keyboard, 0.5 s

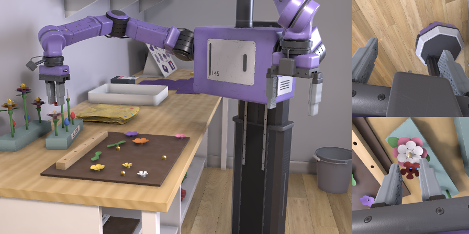R -410 322 1432, 0 100 0, -90 0 44, 28. L 269 230 964, 0 100 0, -74 0 67, 94. Base. Camera 484, 0 26 97, 100 0 0

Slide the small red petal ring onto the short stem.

R> a5 f14 s10 q1 x1
